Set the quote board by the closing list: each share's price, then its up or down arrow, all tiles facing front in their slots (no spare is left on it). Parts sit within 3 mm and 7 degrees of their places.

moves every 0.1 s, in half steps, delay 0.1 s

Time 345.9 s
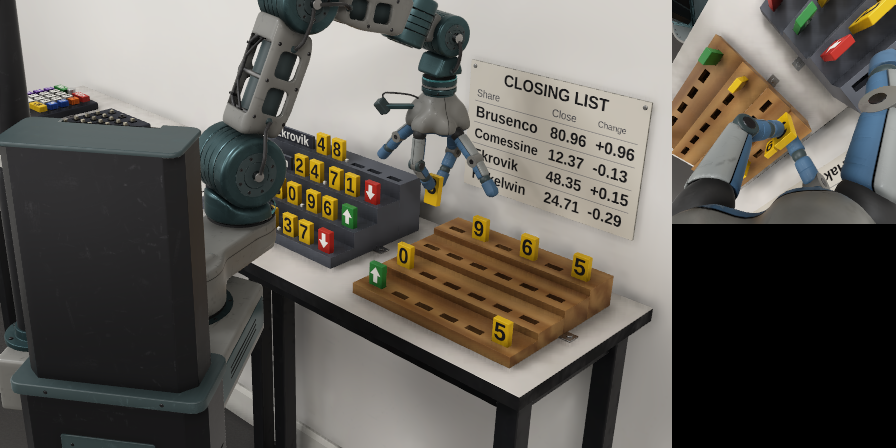C525 R543664657500600500572500569008t500487656i624500638m500514659r376500638e485578619

R437478592
R437480592
R437480592
R438480590
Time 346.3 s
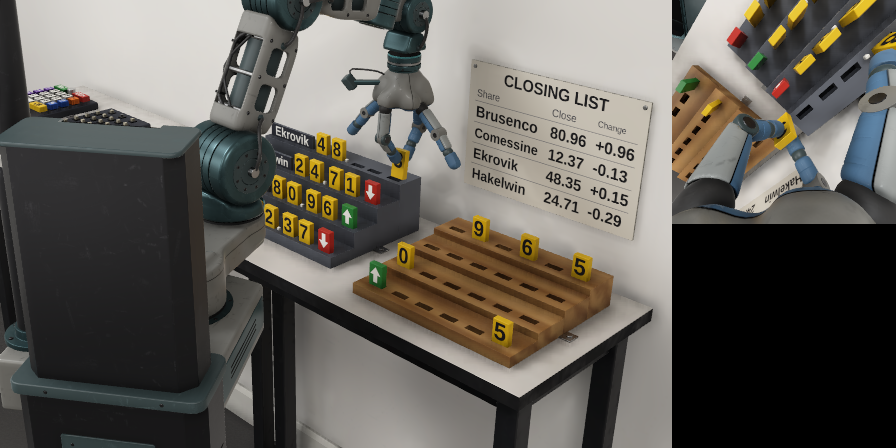C525 R529659676500600500572500569008t500487656i624500638m500514659r376500638e479579627

R442486587
R445496580
R458510564
R473520540
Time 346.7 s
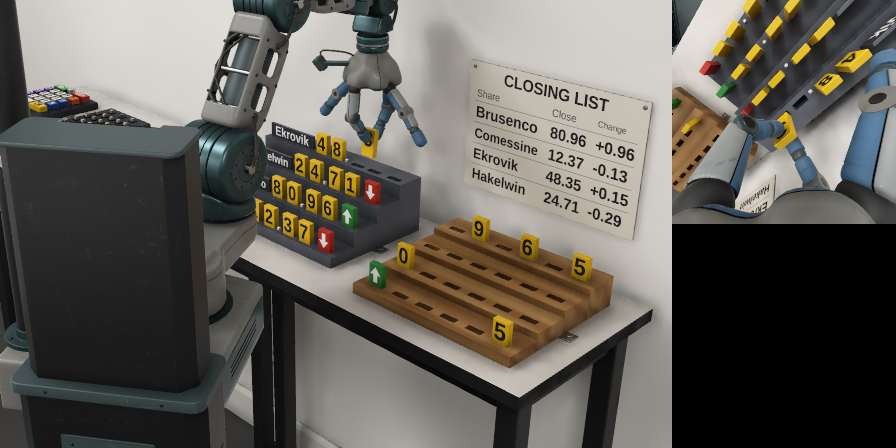C525 R516657695500600500572500569008t500487656i624500638m500514659r376500638e475582636

R487526519
R497524505
R500516500500500500500
hold
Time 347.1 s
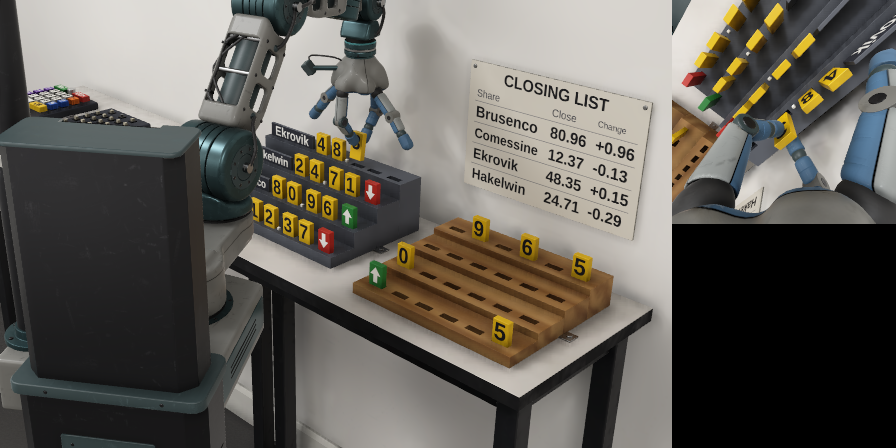C525 R512661701500600500572500569008t500487656i624500638m500514659r376500638e475585640

hold
hold
R500502500505500497500
R500506500509500492500
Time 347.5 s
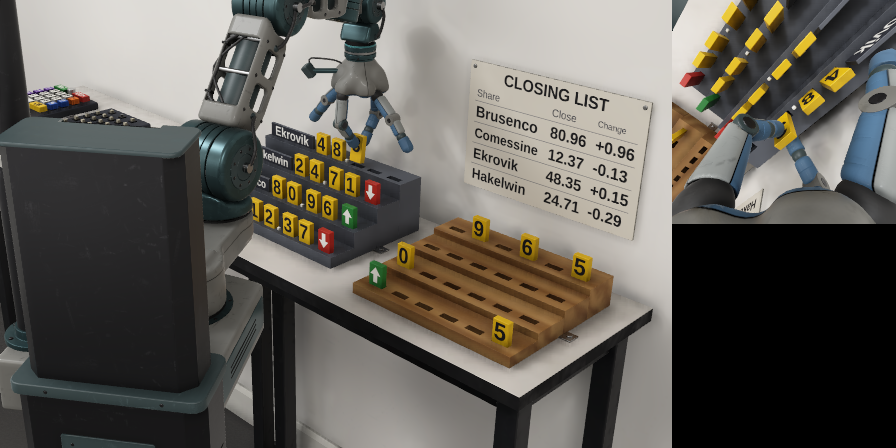C525 R513662701500600500572500569008t500487656i624500638m500514659r376500638e475585640

R499508496510500490500
R498508498510500490500
R500510498
R500514498
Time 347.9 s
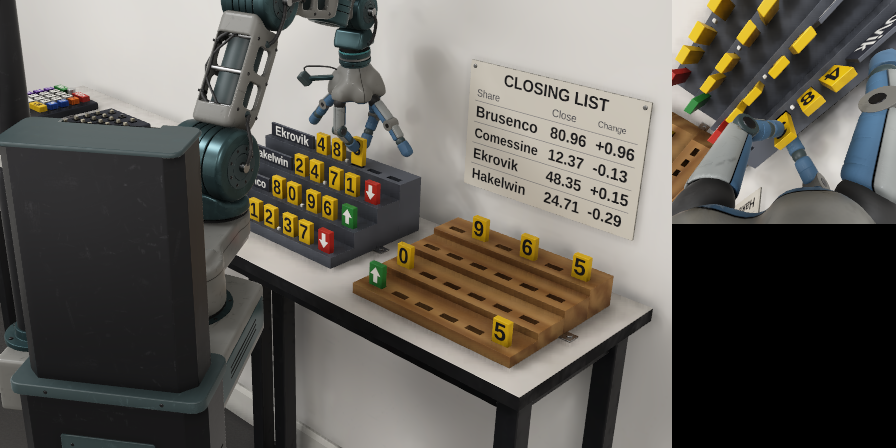C525 R512664701507599508572490569008t500487656i624500638m500514659r376500638e471582637

R500518500
R500518502
R500512500
hold
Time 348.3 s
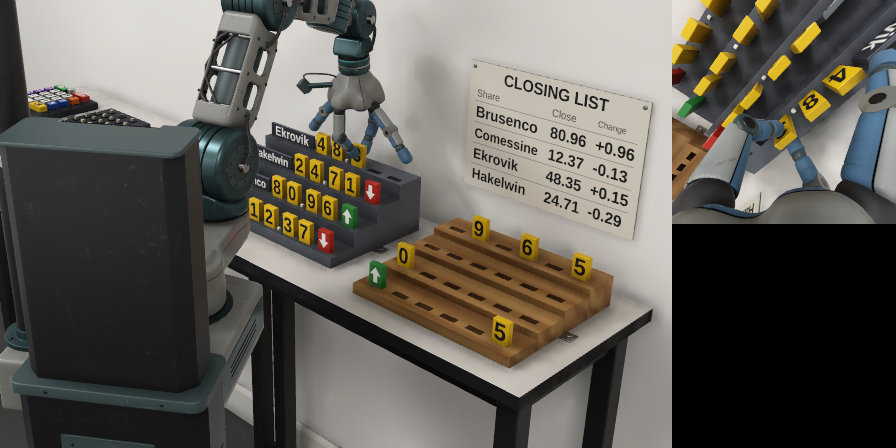C525 R513668701507599508572490569008t500487656i624500638m500514659r376500638e471582637

hold
hold
Rt500499501m500498499
R500502500m500499500
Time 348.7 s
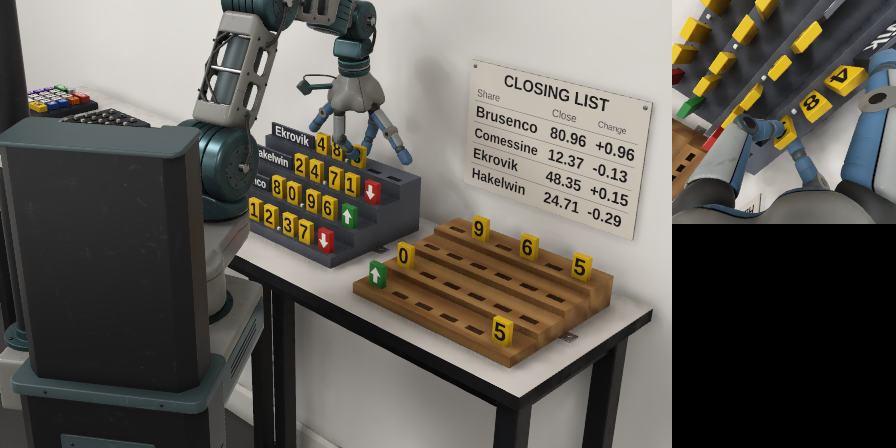C525 R513668700507599508572490569008t500487656i624500638m500514659r376500638e471582637

Rt500499500m500501500
Rt500498499m500503500
Rt500496499m500505499
Rt500493500m500507499
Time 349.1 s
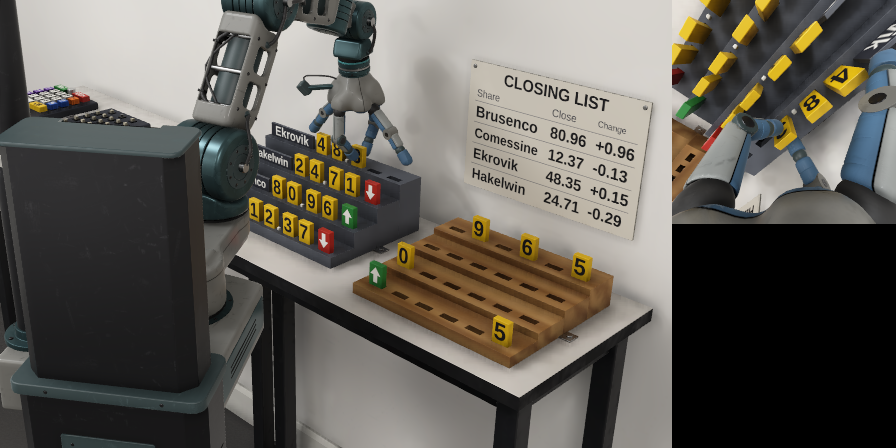C525 R513668700507599508572490569012t500485656i624500638m500516659r376500638e471582637

Rt500496501m500504499
R500496500
R500486500
R504472497
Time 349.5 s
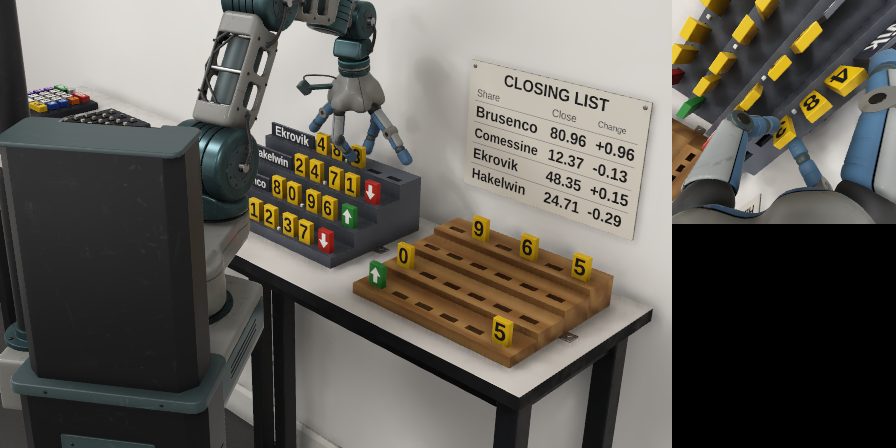C525 R513668700507599508572490569022t500480657i624500638m500521658r376500638e471582637

R515462485
R531460469m500499500
R551474447498500502500
R567490429499500504500
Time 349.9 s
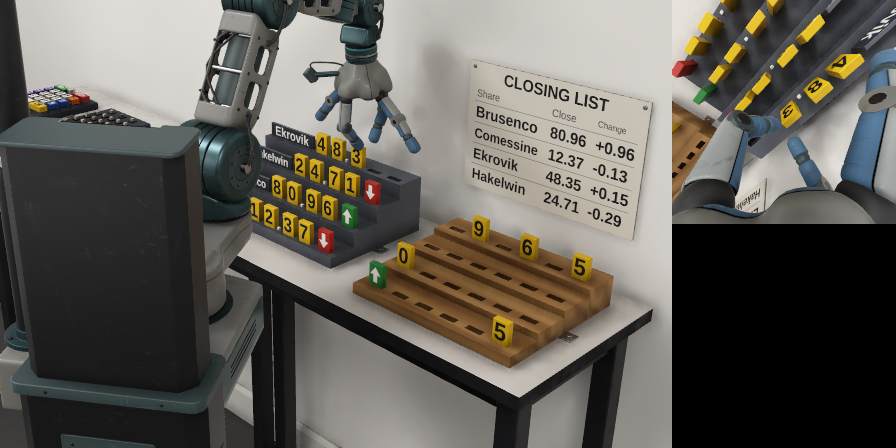C525 R517660696507599508572489569021t500480657i624500638m500520658r376500638e471580634

R576502422
R576508422498500502500
R575512424498500502500
R576514422498500502500
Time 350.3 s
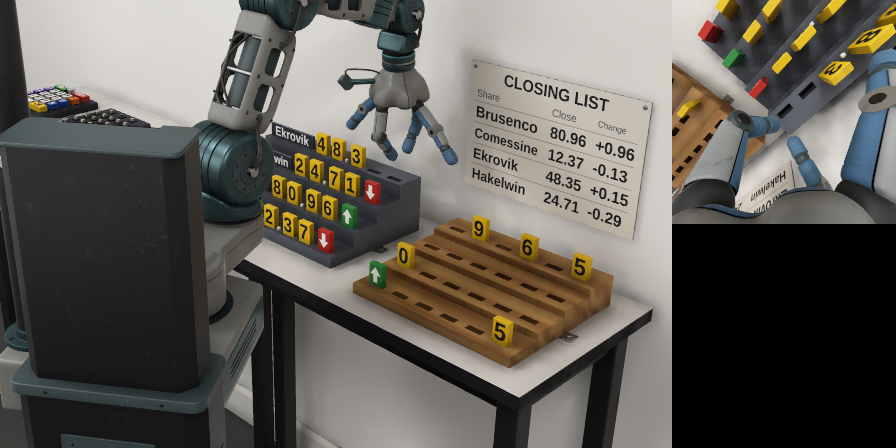C525 R533661680505600507572492569021t500480657i624500638m500520658r376500638e479579627

R576514422498500502500
R574514422498500502500
R575514424498500502500
R576514422498500502500
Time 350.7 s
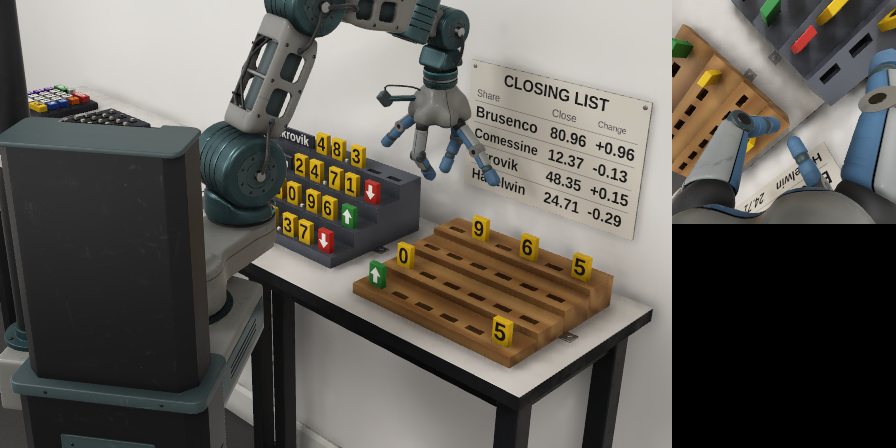C525 R549664663503600506572494570021t500480657i624500638m500520658r376500638e488580621

R576514422498500502500
R574514422500500502500
R574514422500500502500
R576514422498502502500
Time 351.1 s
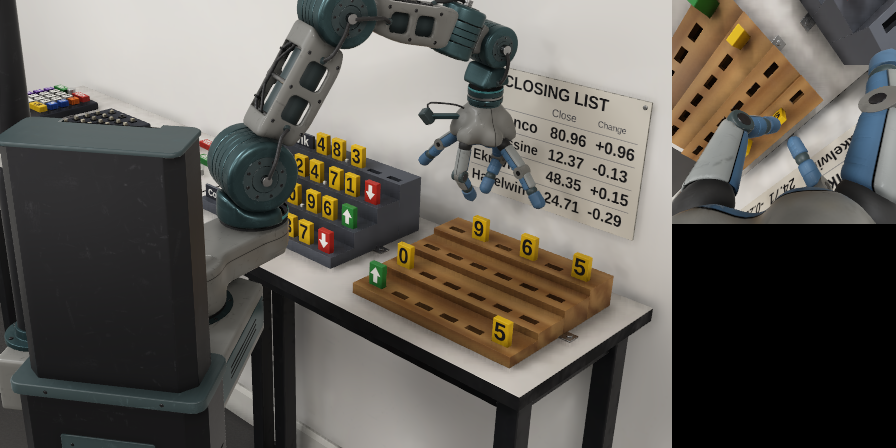C525 R565667646500600506571496570021t500480657i624500638m500520658r376500638e500582614

R576514424498502502500
R575514424498500502500
R574514422
R574514422
